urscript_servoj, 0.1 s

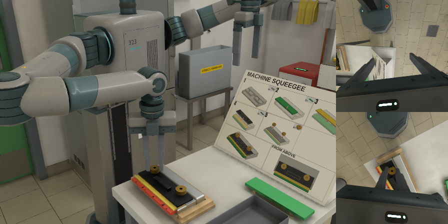R joints 88 59 -94 135 -94 87 -57, 435 -273 66, 0 0 -100, 73 69 0, 27. L joints 118 46 -90 123 -63 96 -101, 452 204 296, 0 0 -100, 0 100 0, 128. Torso joints 720. Base. Camera 1005 -836 579, -62 68 -39, 75 67 -2
servoj([1.5437, 1.0313, -1.6362, 2.3544, -1.6479, 1.5172, -1.0023]) # right
rq_move(201) # right
servoj([2.0606, 0.8040, -1.5697, 2.1499, -1.0929, 1.6764, -1.7683]) # left
rq_move(0) # left
set_torso([0.720])
set_base([0.000, 0.000, 0.0000])

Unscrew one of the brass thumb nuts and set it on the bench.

servoj([1.5399, 1.0320, -1.6410, 2.3523, -1.6535, 1.5120, -1.6330]) # right
rq_move(255) # right
servoj([2.0560, 0.8050, -1.5725, 2.1544, -1.0986, 1.6719, -1.7666]) # left
set_torso([0.723])
set_base([0.000, 0.000, 0.0003])
